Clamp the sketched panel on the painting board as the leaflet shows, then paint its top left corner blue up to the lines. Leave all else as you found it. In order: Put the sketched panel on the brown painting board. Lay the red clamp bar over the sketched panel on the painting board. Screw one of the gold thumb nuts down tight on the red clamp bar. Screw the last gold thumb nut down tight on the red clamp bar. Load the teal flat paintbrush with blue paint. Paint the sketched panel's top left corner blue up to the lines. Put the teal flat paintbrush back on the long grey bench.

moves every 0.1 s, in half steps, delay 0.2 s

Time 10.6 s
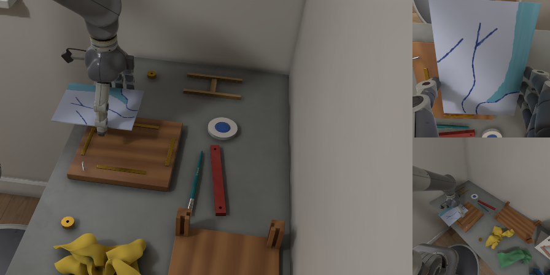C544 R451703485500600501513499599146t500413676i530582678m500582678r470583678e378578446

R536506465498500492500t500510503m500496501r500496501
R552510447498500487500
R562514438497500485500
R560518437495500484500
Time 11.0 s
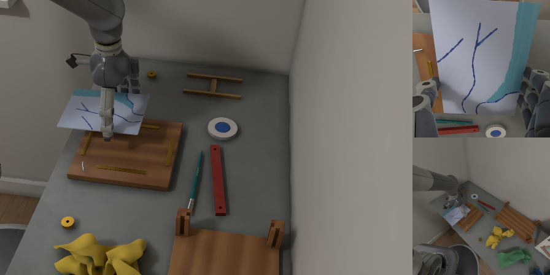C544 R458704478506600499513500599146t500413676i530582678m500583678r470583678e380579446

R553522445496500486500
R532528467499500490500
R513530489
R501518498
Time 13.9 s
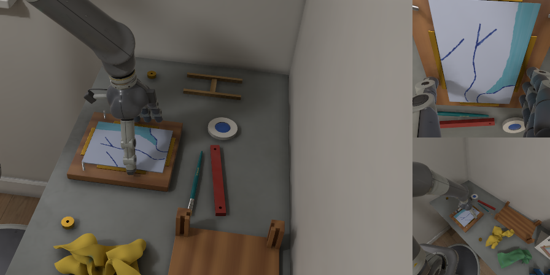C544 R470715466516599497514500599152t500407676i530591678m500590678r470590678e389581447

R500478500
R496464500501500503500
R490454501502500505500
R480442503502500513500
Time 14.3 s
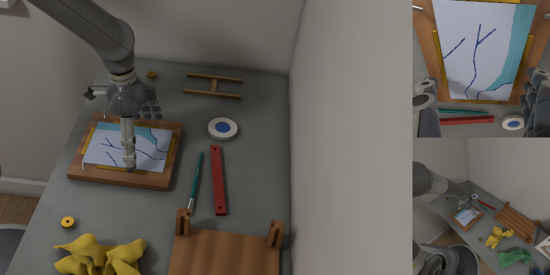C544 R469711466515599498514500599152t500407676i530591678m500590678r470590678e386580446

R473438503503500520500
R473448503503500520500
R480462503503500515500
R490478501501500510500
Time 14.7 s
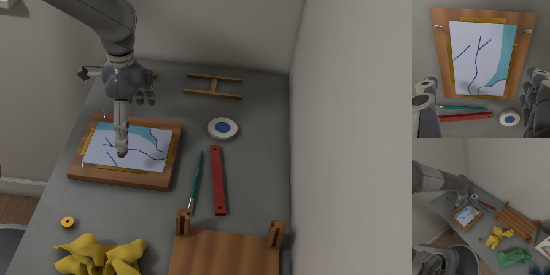C544 R464698467504600500514500599152t500407676i530591678m500590678r470590678e379578444

hold
hold
hold
R524502493496516503500t500505500i500495500m500495500r500496500
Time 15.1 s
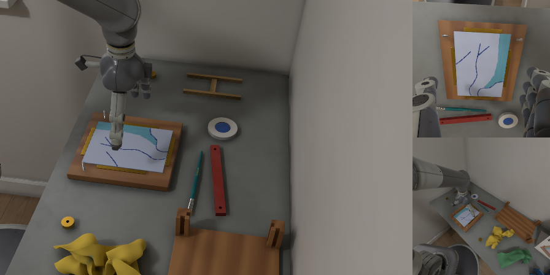C544 R463696467500600500514500599152t500407676i530591678m500590678r470590678e379578444

R555506487493536508500t500512500i500487500m500488500r500488500
R586510481491552511500t500512500m500488500r500488500
R603510475489564512500t500510500i500489500m500489500r500489500
R610510472488568514500t500508500i500488500m500489500r500489500
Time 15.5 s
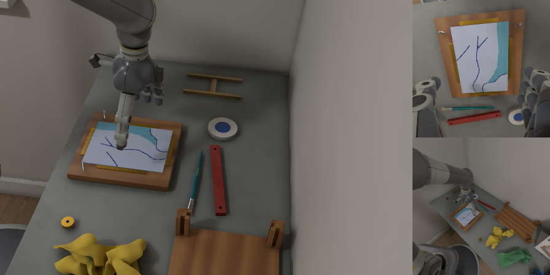C544 R473697464495600497537505593140t500417676i530580678m500580678r470580678e392581447

R610510472488568514500t500507500i500488500m500489500r500489500
R605510471487566511500t500506500i500488500m500489500r500489500
R602510472488564509500t500507499i500488500m500489500r500489500
R594510474490558510500t500507499i500488500m500488500r500489500
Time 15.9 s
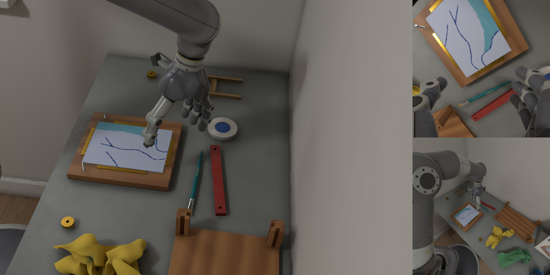C544 R497698458481598493577519560119t500425677i530567678m500567678r470567678e419595453

R586508477492552510500t500508499i500488500m500488500r500489500
R578508479492548507500t500509500i500488500m500488500r500489500
R571518480492544507500t500510500i500488500m500488500r500488500
R563528482494538506500t500511500i500488500m500488500r500488500
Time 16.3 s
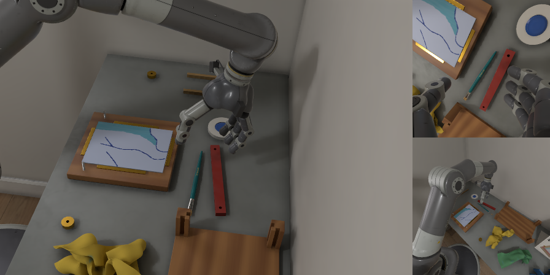C544 R516700453471596496593529522097t500433676i530553678m500554678r470555678e439615453

R541536488498524503500t500511500i500489500m500488500r500488500
R514536496t500511500i500495500m500495500r500495500
R502524501t500510500i500495500m500495500r500495500
R500508500498500499500t500512500m500497500r500496500
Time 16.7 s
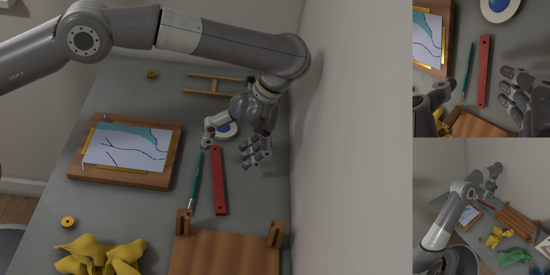C544 R525707450466594499594534503075t500443676i530541678m500542678r470543678e449630451

Rt500512500
R500498500501500498500t500501500r500498500
Rt500505499i500496499m500496499r500495499
Rt500504500i500499500m500499500r500499500
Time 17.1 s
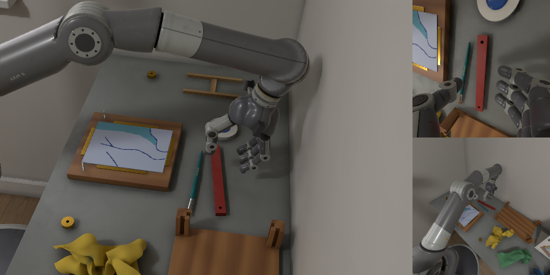C544 R525709450467594499594533503059t500456676i530538678m500538678r470539678e450631451

Rt500492500i500494500m500495500r500494500
Ri500496501m500496501r500496501
Ri500491498m500491498r500491498
Rt500495500i500491498m500491498r500491498
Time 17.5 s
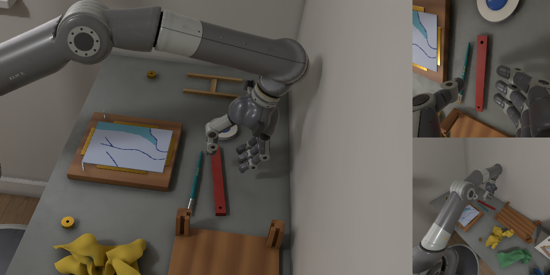C544 R525709450467595499594533503059t500452676i530534678m500534678r470534678e450630451

Ri500491498m500491498r500491498
Ri500491498m500491498r500491498
Ri500491497m500491497r500491497
Ri500491497m500491497r500491497
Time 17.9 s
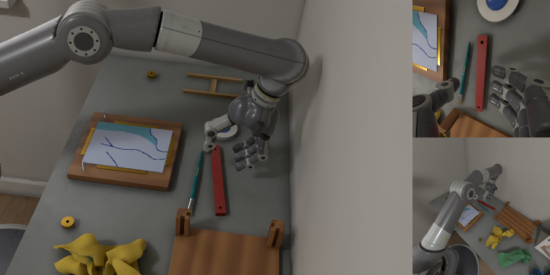C544 R525709450467595499594533503054t500448676i530524676m500525676r470524676e450630451

Ri500492497m500492497r500491497
Ri500493498m500493498r500493498
Ri500493498m500493498r500493498
Ri500494498m500494498r500493498
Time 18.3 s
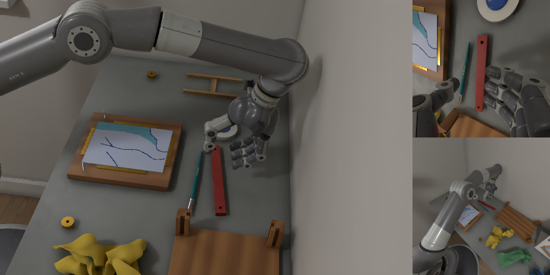C544 R525709450467595499594533503044t500448676i530514673m500515673r470514673e450630451

Ri500494498m500494498r500493498
R500502500i500494498m500494498r500494498
R501516498i500494499m500494499r500494498
R504534497i500494499m500494499r500494498
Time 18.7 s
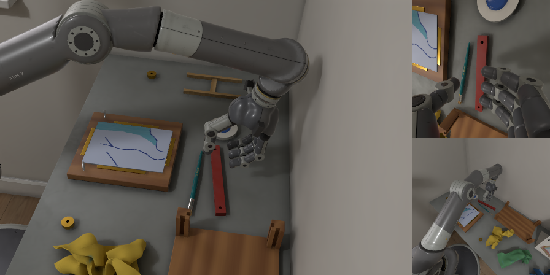C544 R525709450467595499594533503038t500448676i530508671m500509671r470507671e450630451

R505544496499500497500i500494498m500494498r500494498
R504542497i500494498m500494498r500494498
R501536498i500494498m500494498r500495498
R501532498m500495498
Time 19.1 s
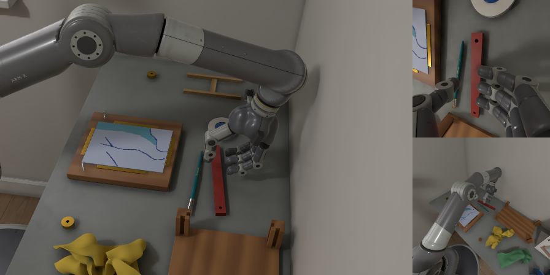C544 R526717450468595499595532503030t500447676i530500669m500501669r470500669e451633451

R500520500r500498499
Ri500499499
hold
hold
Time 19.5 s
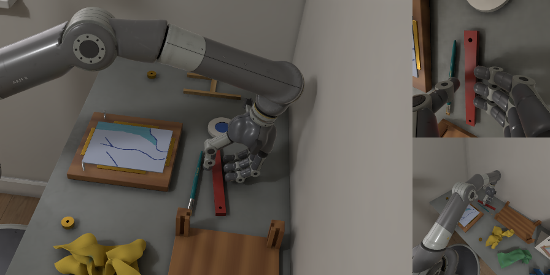C544 R526722450468595499595532503026t500448676i530496668m500497667r470497667e451634451

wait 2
R500510500
R502518501
R503520499501498498500
R501518498
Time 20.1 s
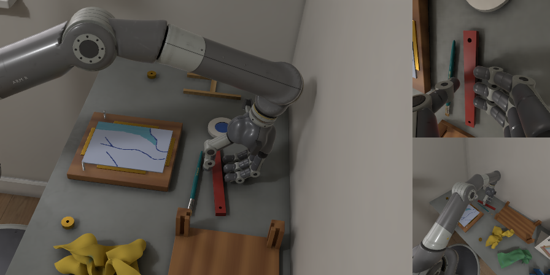C544 R526723450468595499595532503026t500447676i530496667m500496667r470497667e451634451

hold
hold
hold
Rt500512500
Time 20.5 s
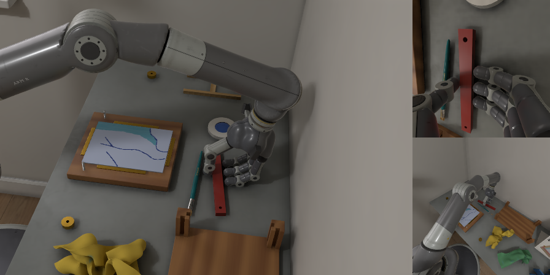C544 R526726449469595499595531504025t500447676i530496667m500496667r470496667e452635451

Rt500507502
Rr500500501
Rt500504503
R500502500
Rt500506502i500499500
Rt500508501
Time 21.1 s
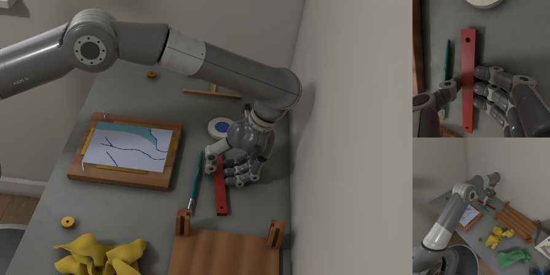C544 R526726449469595499595531504020t500453679i530496667m500496667r470496667e452635451

Rm500500501r500500499
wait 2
Rm500499499r500499500
Ri500499499
Ri500498498m500499498r500498500
R502498501m500498498
R502490501i500497498
R500474500m500497498r500498499
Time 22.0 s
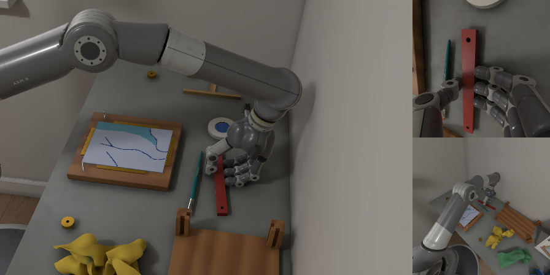C544 R526726449469595499595531504019t500454680i530497667m500497667r470496667e452635451

R498456499
R492442502
R480438507
R453454515499504502500
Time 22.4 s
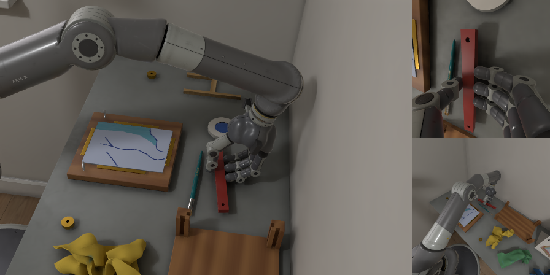C544 R526719449469595499595531504019t500455680i530496667m500496667r470496668e450631451

R428474522499506502500e445420525
R408490527499506502500e433414527
R394496530499506502500e427416521
R390498533501506503500
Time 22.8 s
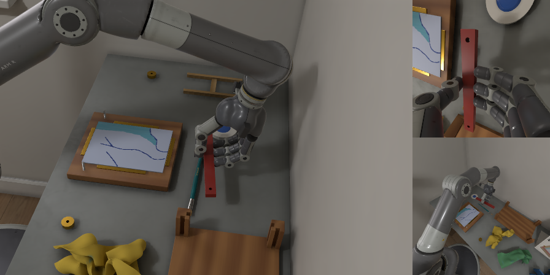C544 R514710453469595500595531501018t500455680i530496667m500496666r470496668e438614455

R390498533501508503500
R389498532499508502500
R389498532499506502500
R389498535501506503500
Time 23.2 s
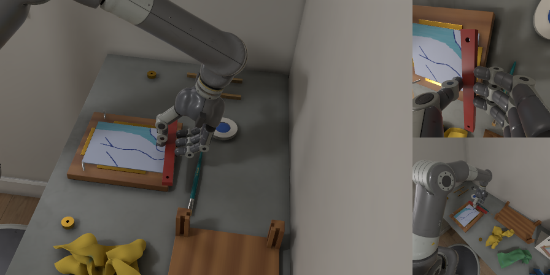C544 R493710460469595502595531497018t500455680i530496667m500496666r470496668e425601457

R390500533501506503500
R390500533499508502500
R393498532499508502500
R412502527
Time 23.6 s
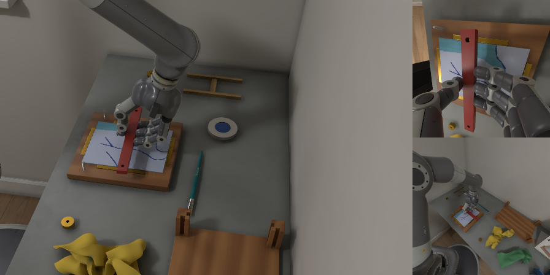C544 R465710468469595503595531491018t500455680i530496667m500496666r470496668e404587456

R440508517501502503500
R472508510501502503500
R494502503
hold
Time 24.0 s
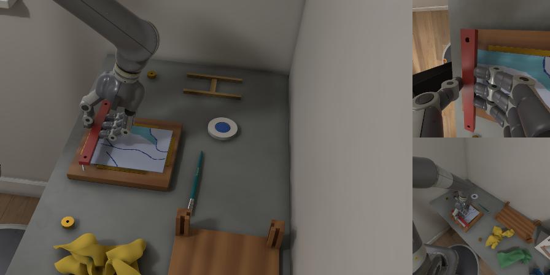C544 R448712473469595504594532488018t500455680i530496667m500496666r470496668e395583455

R500500500
hold
R501506498498500503500
R501510498495500504500
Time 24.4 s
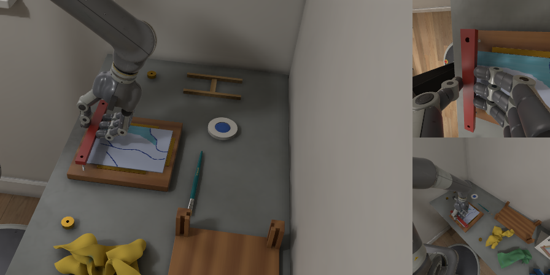C544 R448712473468595504594532488018t500455680i530496667m500496666r470496668e395583455

R501510498
hold
R500502500
R502506501
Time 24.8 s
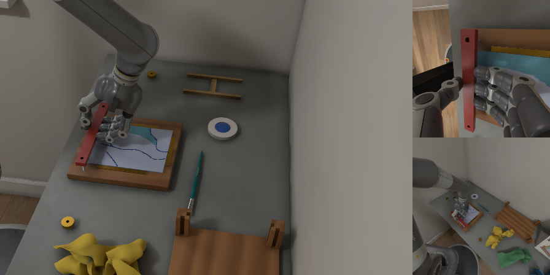C544 R448713473466594502593534487018t500455680i530496667m500496666r470496668e397584456

R500510500
R500510500
R500506500
hold
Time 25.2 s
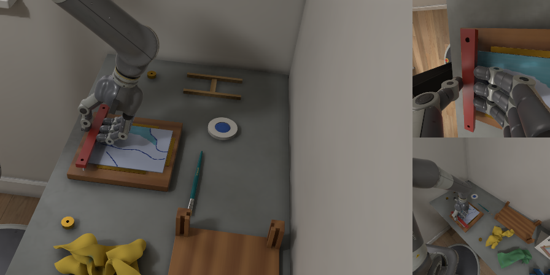C544 R448715473466594502593534487018t500455680i530496667m500496666r470496668e398585456

hold
R500504500
R500510500
R500514500
R500514500
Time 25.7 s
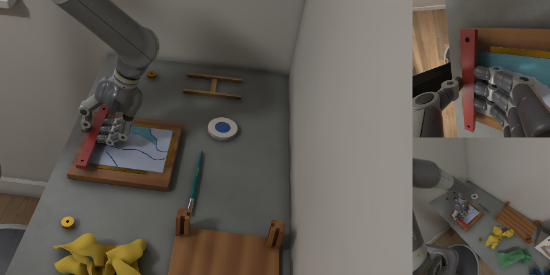C544 R448716473466594502593534487018t500455680i530496667m500496666r470496668e399585457

R500512500
R500510500
hold
hold
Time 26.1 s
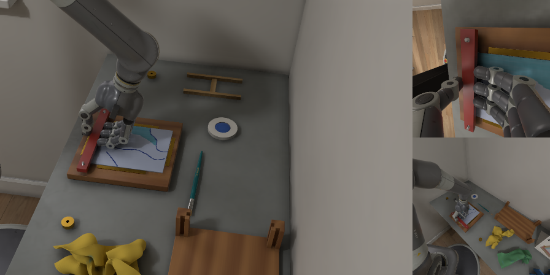C544 R448719473466594502593534487018t500455680i530496667m500496666r470496668e401586458

Ri500500501m500500502r500499499
Rm500499501r500499498
Rt500488499i500499501
Rt500485500m500498500
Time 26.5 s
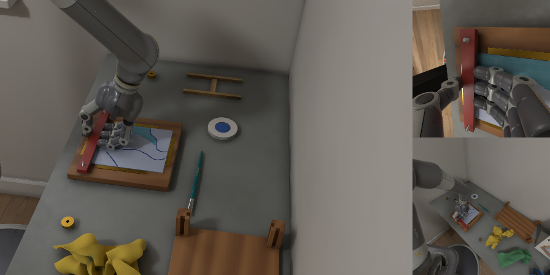C544 R448720473466594503593534487019t500455680i530496667m500496667r470496668e401586458

Ri500498500r500498498
Rt500485499m500498499r500499500
Rt500487498i500499499m500498498r500500501
Rt500489497i500500498m500500498
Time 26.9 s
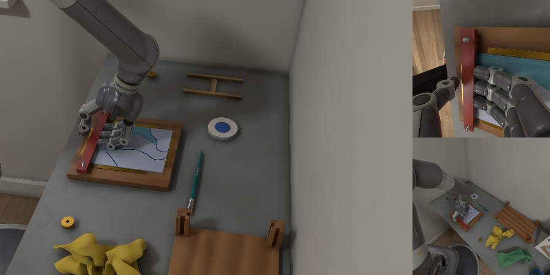C544 R448719473467594503593534487029t500443680i530496668m500496668r470496666e401586458

Rt500491498i500501499m500501499
hold
R498500499t500497499
Ri500500501m500500501r500500501
